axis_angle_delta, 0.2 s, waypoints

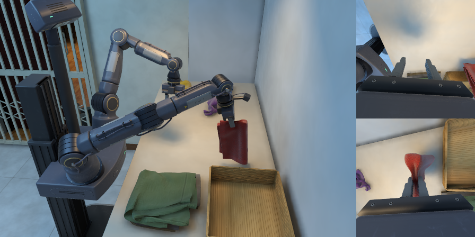R 696 46 264, 27 23 -93, 0 -97 -24, 12. L 400 265 211, -4 -26 -97, 98 -18 0, 50. Base. Camera 584 -1092 973, -10 85 -52, 99 10 -1

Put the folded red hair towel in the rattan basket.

right position: 0.0 -0.5 -2.4; rotation: 0.99 0.15 0.05 6.6; gripper: 0.6
left position: 0.0 -0.2 0.0; rotation: 0.98 0.13 -0.17 0.1
base: 0.0 0.0 0.0
